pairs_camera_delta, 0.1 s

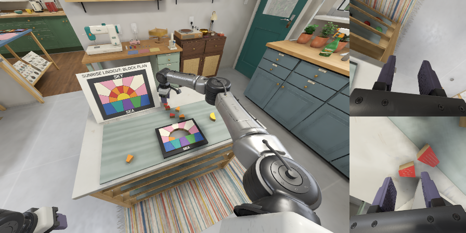R -64 -123 814, 0 68 73, -29 70 -65, 46. L -378 349 360, -1 68 73, -77 47 -44, 42. Base. Head -60 47. Camera 1321, 0 -68 -74

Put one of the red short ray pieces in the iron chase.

R: position x=-1 y=-1 z=+3 rotation rx=+0.0 ry=+1.3 rz=+1.4 | L: position x=+0 y=+0 z=+0 | base forward=+0 left=+0 turn_left=+0.0 | head pan=+0.2 tilt=+0.0
